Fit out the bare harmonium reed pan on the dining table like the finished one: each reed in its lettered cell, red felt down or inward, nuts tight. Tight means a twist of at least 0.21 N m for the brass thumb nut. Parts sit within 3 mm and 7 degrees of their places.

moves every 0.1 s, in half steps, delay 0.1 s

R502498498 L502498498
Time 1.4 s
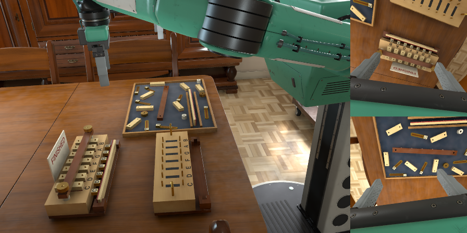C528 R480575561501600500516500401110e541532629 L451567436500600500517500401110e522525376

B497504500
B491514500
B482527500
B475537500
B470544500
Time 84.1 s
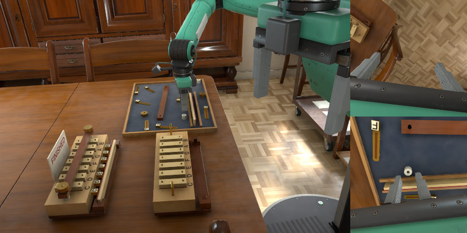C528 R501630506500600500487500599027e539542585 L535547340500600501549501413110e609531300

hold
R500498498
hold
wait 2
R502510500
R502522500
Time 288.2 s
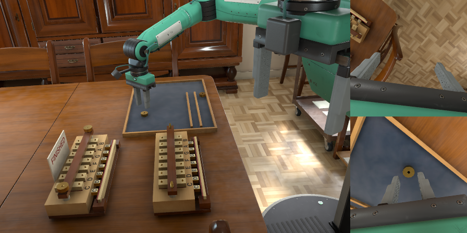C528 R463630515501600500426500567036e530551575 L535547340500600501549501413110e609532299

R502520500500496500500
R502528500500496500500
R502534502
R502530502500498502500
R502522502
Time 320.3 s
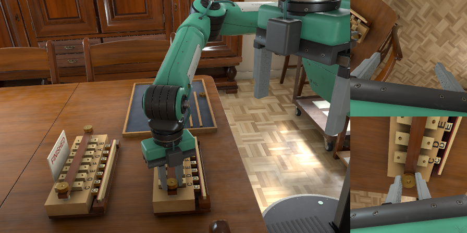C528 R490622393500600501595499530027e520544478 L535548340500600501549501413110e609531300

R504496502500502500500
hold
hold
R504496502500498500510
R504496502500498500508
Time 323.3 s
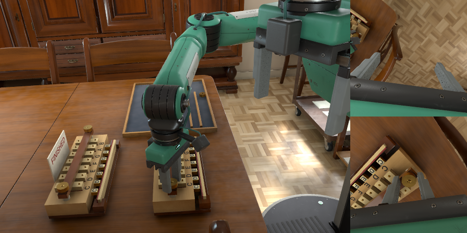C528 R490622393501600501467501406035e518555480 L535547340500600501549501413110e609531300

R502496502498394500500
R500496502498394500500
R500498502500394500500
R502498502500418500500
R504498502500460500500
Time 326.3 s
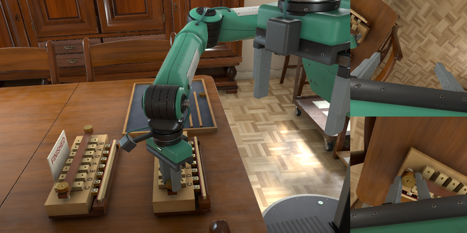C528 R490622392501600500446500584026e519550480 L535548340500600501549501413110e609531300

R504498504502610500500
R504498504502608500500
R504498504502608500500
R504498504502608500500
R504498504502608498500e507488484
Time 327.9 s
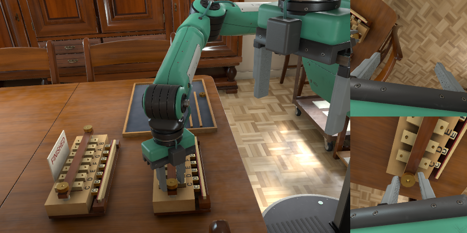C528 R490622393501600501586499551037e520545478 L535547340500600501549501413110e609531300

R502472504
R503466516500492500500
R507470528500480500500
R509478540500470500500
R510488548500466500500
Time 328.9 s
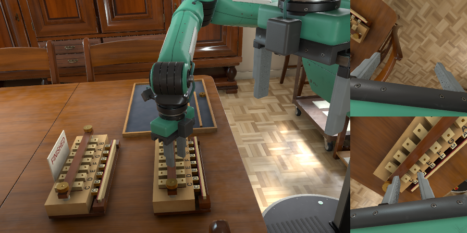C528 R494615409500600501558499581035e515538496 L535547340500600501549501413110e609531300

R512502552500462500500
R510502552500464500500
R510502552500464500500
R512502550500462500500
R512502552500462502500
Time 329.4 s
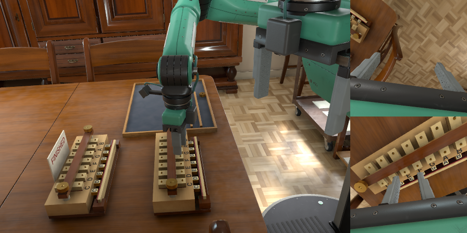C528 R497617424500600501522499597035e513537513 L535547340500600501549501413110e609531300

R510502552500462500500
R510502550502462500500
R510502550502462500500
R512502552500462500500
R512502552500464500500
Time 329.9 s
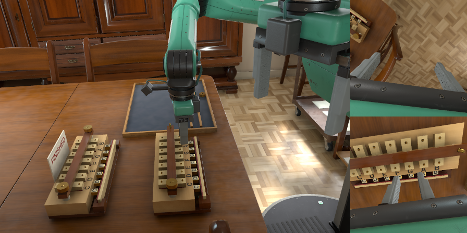C528 R499617436499600501489499599035e513537524 L535547340500600501549501413110e609531300

R510504552500464500500
R510502552500462500500
R512502552500462500500
R512502550500462500500e511496544
R510502550500462500500e511500542
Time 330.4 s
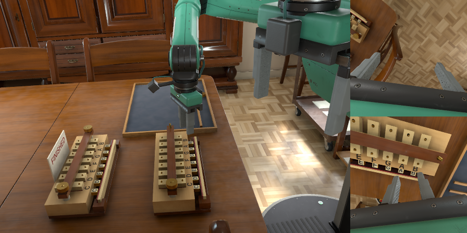C528 R502619451499600500452499588035e516537541 L535547340500600501549501413110e609531300

R510502550500462500500e512504548
R510504552500464500500
R510502552500464500500
R512502552502462500500
R512502552502462500500
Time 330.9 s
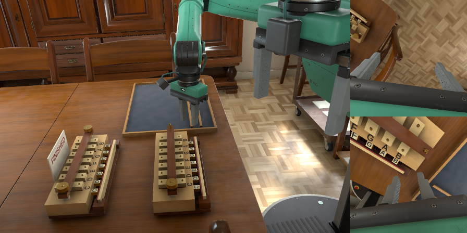C528 R504620463499600499427499568035e519538552 L535547340500600501549501413110e609531300

R510502552500462500500
R510502552500462500500
R512504552500462500500
R512502550500464500500
R510502550500464500500e525502541
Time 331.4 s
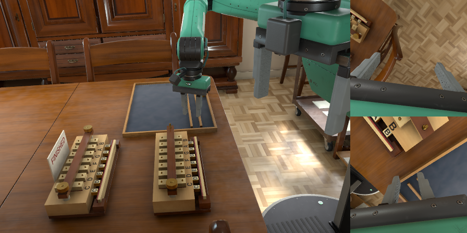C528 R508621479499600499406499534035e526541568 L535547340500600501549501413110e609531300

R510502550500462500500
R512504552500462500500
R512504552500462500500
R510502552502462500500
R510502550502462500500
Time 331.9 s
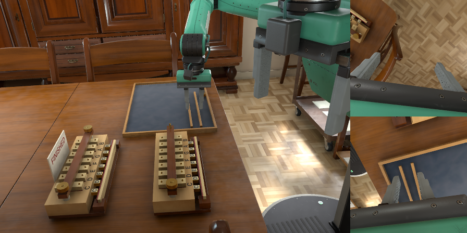C528 R510622491499600499400499502035e533542578 L535547340500600501549501413110e609531300

R512502550500462500500
R512504550500462500500
R512504552500464500500e539504539
R510502552500464500500e539502535
R510502550500462500500
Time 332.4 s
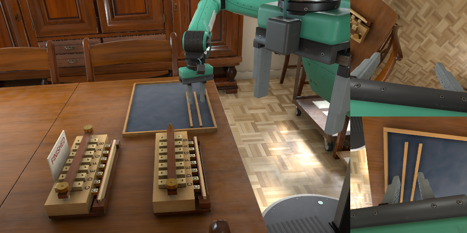C528 R513623505500600499406499467035e544544590 L535547340500600501549501413110e609531300

R512502550502462500500
R512502550502462500500
R510502550502462500500
R510504550500462500500
R512504550500462500500
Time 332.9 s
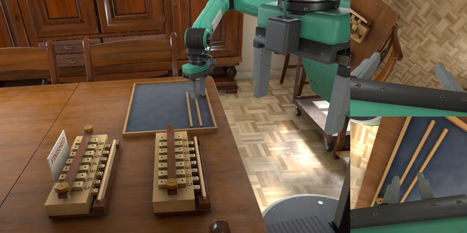C528 R516624520500600499426500433035e558548602 L535547341500600501549501413110e609531300

R512502550502462500500
R510502550502462500500
R510502550500462500500
R512502550500464500500
R512502550502464500500
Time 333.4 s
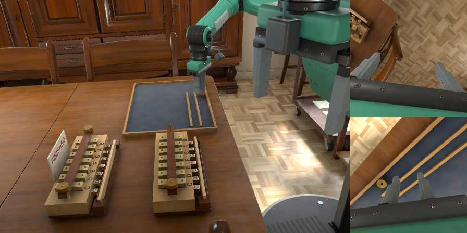C528 R519625533501600499455499411035e572552609 L535547341500600501549501413110e609531300

R512504550502462500500
R510506550502462500500
R510506550500462500500
R510508548500466500500
R509510536502474500500
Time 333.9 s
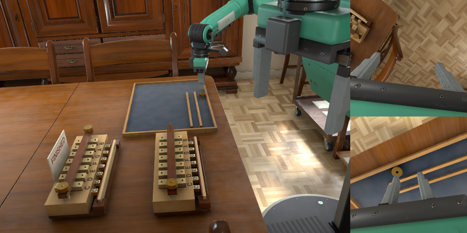C528 R521627547501600499488499401035e585556614 L535547341500600501549501413110e609531300

R507510522502482500500
R504508512500490500500
R502506506500496500500
hold
R502500500
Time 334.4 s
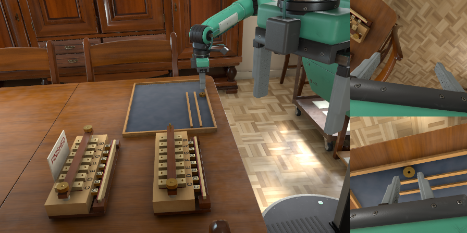C528 R522629552501600500500500400035e588557615 L535547341500600501549501413110e609531300

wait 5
R502500498
hold
R502498498
hold
hold
R500510500500498502500
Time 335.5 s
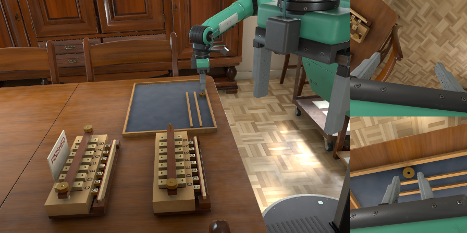C528 R522630551501600500500500400035e588557615 L535547341500600501549501413110e609531300

R500522500
R502530500
R500532500
R500530500
R502520500
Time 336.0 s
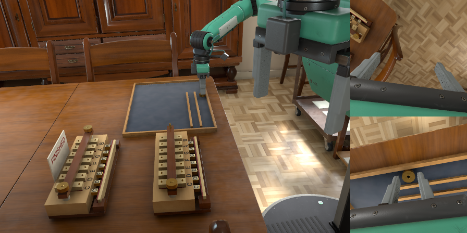C528 R522636551501600500501500400035e586557614 L535547341500600501549501413110e609531300

R504512500
R502506500
hold
R502500500
R502500500500500500465
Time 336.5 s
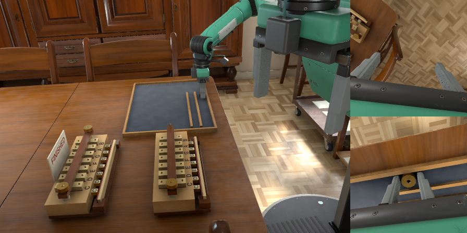C528 R522639551501600500501500400035e585557614 L535547341500600501549501413110e609531300

hold
hold
hold
R502496500
R502486500
R500472496500498502500
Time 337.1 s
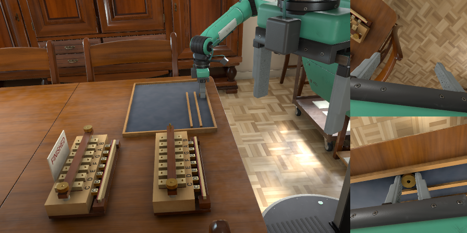C528 R522639552501600500501500400026e586557614 L535547341500600501549501413110e609531300

R495464482500494502500
R489460462502490500500e460482487
R478464435502486498500e427470476
R471468415500480500500e405464463
R467472405500476500500
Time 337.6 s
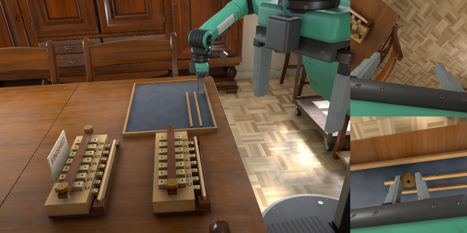C528 R519631543500600501508500400026e578554612 L535547341500600501549501413110e609531300

R467474403500476500500
R467476403498476500500
R469478403498476500500e406470431
R467478403498476500500e410470425
R467478403500478502500e417474421
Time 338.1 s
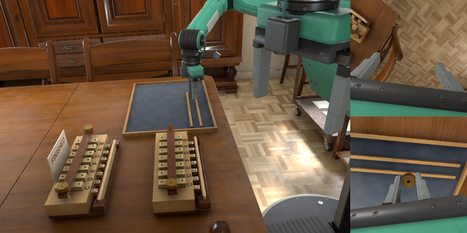C528 R510625517501600501530500405026e551545596 L535547341500600501549501413110e609531300

R469478405500478502500e425480420
R469476403498476500500e431482418
R467478403498476500500
R467478405500476502500
R467478407500476502500
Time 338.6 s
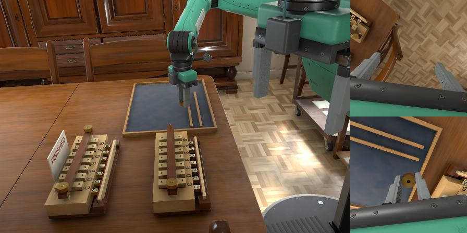C528 R500619490501600501550500414026e531539574 L535547340500600501549501413110e609531300

R469478407498478500500
R471484413498478500500e461494415
R474488423500480500500
R482494445500486502500
R489500468498492502500
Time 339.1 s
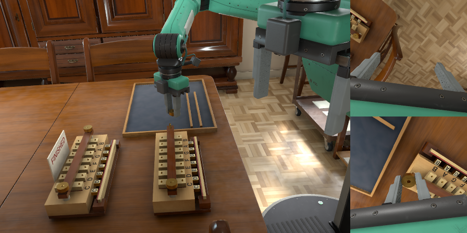C528 R491615464501600501568500427026e518537549 L535548340500600501549501413110e610531299

R494504486
R498504496
R500502500
hold
hold
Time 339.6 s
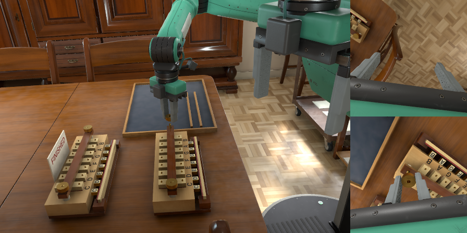C528 R489616461500600500570500429026e517538547 L535547340500600501549501413110e610531299

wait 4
R502498504
R502498504500498500500
hold
hold
R502506502
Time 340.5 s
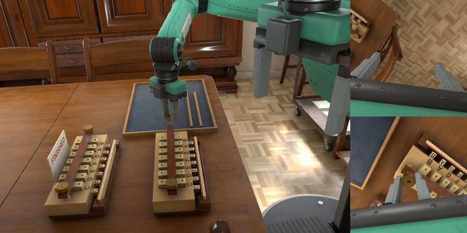C528 R489616461500600500571500429026e517538547 L535547340500600501549501413110e610531299

R502514502498498502500
R502516504
R502516504500498500500
R502516502
R502516502
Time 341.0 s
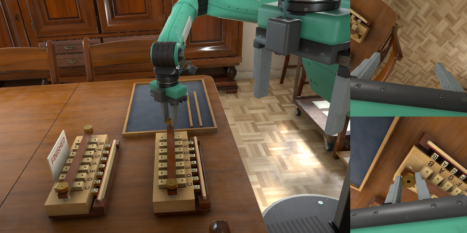C528 R489619461500600500572500430026e517540547 L535547340500600501549501413110e610531299

R502512502
hold
R502500502
hold
hold
R502500502500546500500e500494496
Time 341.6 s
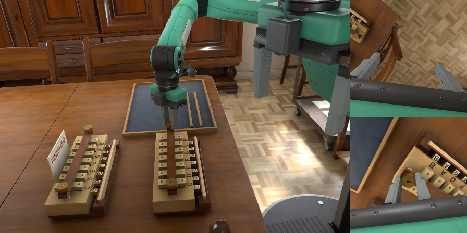C528 R489622461500600500572500430026e517542547 L535547340500600501549501413110e610531299

R502500502500590500500
R502500502498606500500
R502500502498606500500e500492496
R502500502498606500500
R502500504498608500500
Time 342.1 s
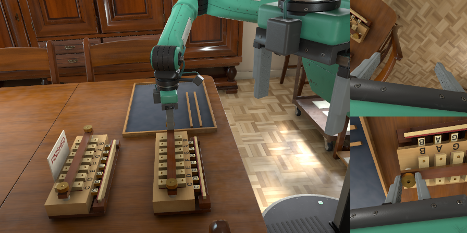C528 R489622461500600500497500400026e517540546 L535547340500600501549501413110e609531300

R502500504498608500500e500490494
R502500504498606498500
R502500504498606498500
R504500504498606500500e500490494
R504500504500608500500
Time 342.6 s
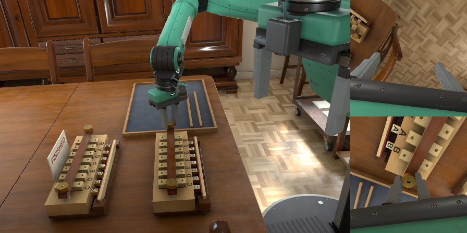C528 R489622461500600500409500458026e517536545 L535547340500600501549501413110e609531300

R504500504500608500500
R504500504498606500500e500488490
R504500504498606500500
R504500504500606498500
R504500504500606498500e500486488
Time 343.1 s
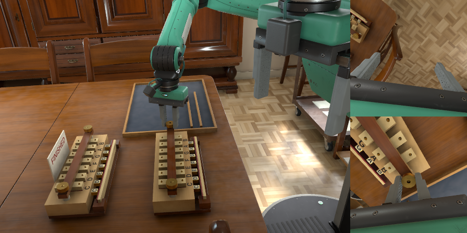C528 R489622461499600500411500546026e518533544 L535548340500600501549501413110e610531300

R504500504500608498500
R504500504500608498500
R506500504498606498500
R506500504498606500500e502482488
R506500502500606498500
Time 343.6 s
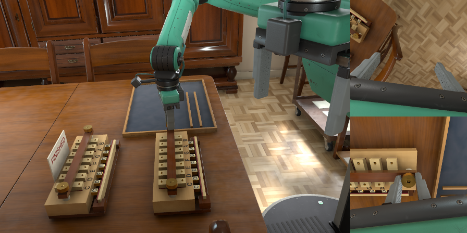C528 R489622461499600500491500600026e518529542 L535548340500600501549501413110e609531300

R506500502500606498500
R506500502498608498500e503482484
R506500502498608498500
R506500502498606498500e498502496
R504500502498598498500
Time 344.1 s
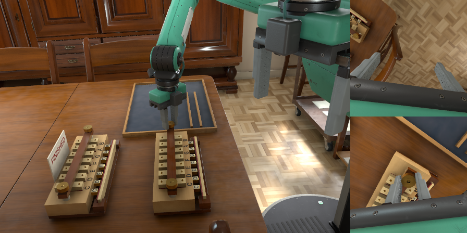C528 R489622461499600500585500552026e519523538 L535548340500600501549501413110e610531300

R504500502498562500500
R504500502500522500500
hold
hold
R504500502500498500510
R504500502500498500508
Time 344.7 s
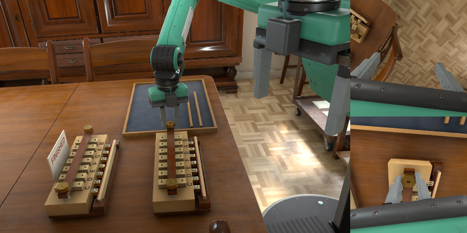C528 R489622461499600500596501526026e519522538 L535547340500600501549501413110e610531300

hold
R502498502
hold
R502500502
R502502502500476500500
R502500502500434500500
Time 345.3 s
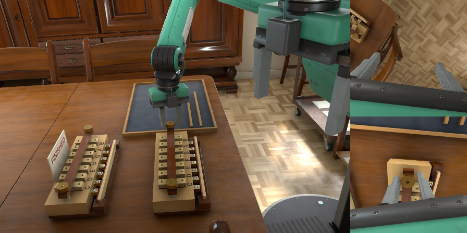C528 R489622461500600500594500534034e519523538 L535547340500600501549501413110e610531300

R500498502500404500500
R500498502500396500500
R502500502500394502500
R502498502500394502500
R502498502500394502500
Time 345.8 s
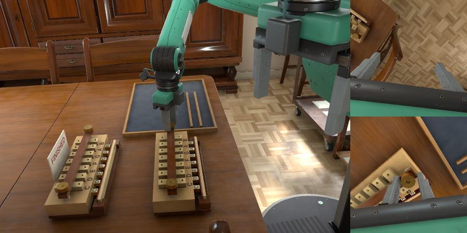C528 R489623461500600500527500596034e518529542 L535547340500600501549501413110e610531300

R502498502500394500500
R502500502502394500500e496516500
R500498502500396502500
R502498500500394502500
R502500502500394500500
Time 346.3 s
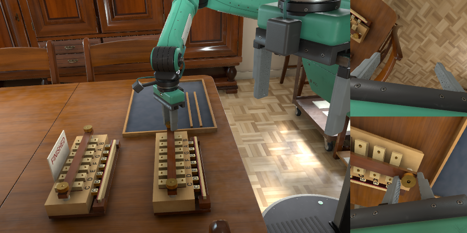C528 R489622461500600500441500581034e517533543 L535548340500600501549501413110e609531300

R502500502500394500500e498514504
R500498502500394502500
R502498502500394502500
R502498502502394500500
R502498502502394500500e498510500
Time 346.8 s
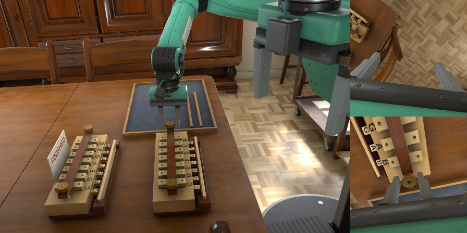C528 R489622461500600500401500484034e517538545 L535547340500600501549501413110e609531300

R502498502500394500500
R502498502500394500500
R502500502500394500500e498512502
R500500502500394502500
R500498502500394502500
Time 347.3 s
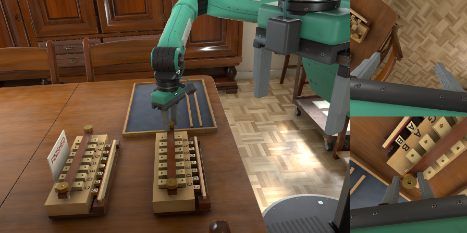C528 R489623461500600500460500408034e517540546 L535547340500600501549501413110e610531300

R502498502500394500500
R502498502502394500500e498506496
R502498502502396502500
R502498502500394502500
R502500502500418500500
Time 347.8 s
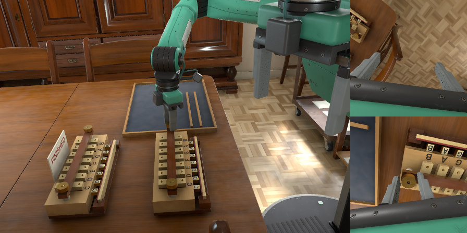C528 R489622461499600500547500412034e517542547 L535548340500600501549501413110e609531300

R500498502500460500500
hold
hold
R502498502500500500465
hold
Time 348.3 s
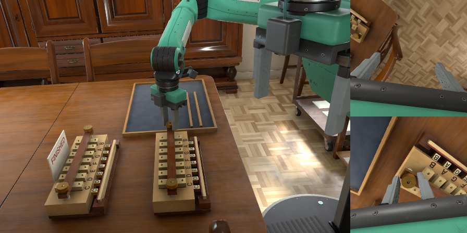C528 R489622461500600500569500428034e517544547 L535547340500600501549501413110e609531300

hold
hold
R502498502500508500500
R502498502500546500500e500490496
R502498502500586500500
R502498502500602500500
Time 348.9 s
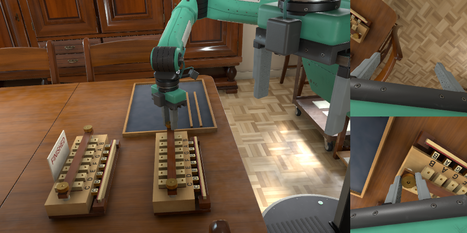C528 R489622461500600500551500414027e517542547 L535547340500600501549501413110e610531300

R502498502498606500500
R502498502498606500500e500492496
R502498502498606500500
R502498504498606500500
R502498504498608500500e500490496
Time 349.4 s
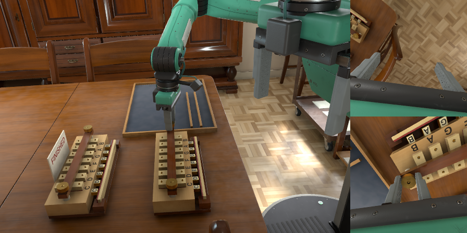C528 R489622461499600501464500407027e517540546 L535548340500600501549501413110e609531300

R502498504498608500500
R502498504498606500500
R502498504498606500500e502488498
R504498504498608500500
R504498504498608500500
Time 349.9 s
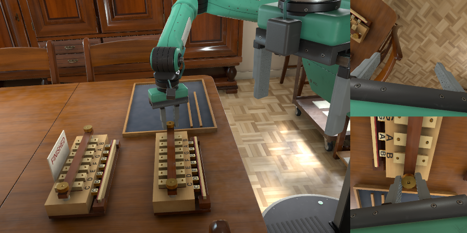C528 R489623461500600500402500480027e517537545 L535548340500600501549501413110e610531299

R504498504500606500500
R504498504500606500500e500488492
R504498504500606500500
R504498504500606498500e500484488
R506498504498608498500
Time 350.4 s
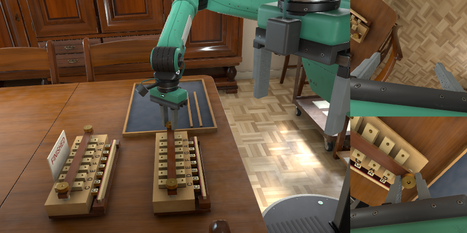C528 R489623461499600500431499572027e517534544 L535547340500600501549501413110e610531300

R506498504498608500500
R506498504498606498500
R506498504498606498500e500486486
R506498502498606498500
R506498502498606498500
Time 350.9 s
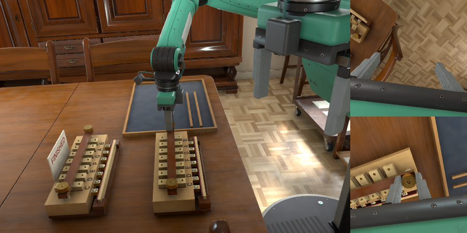C528 R489623461499600500534500594027e518528541 L535548340500600501549501413110e610531300

R506498502498606498500e502482486
R506498502498608498500
R506498502498600498500
R504498502500562500500
R504498502500522500500
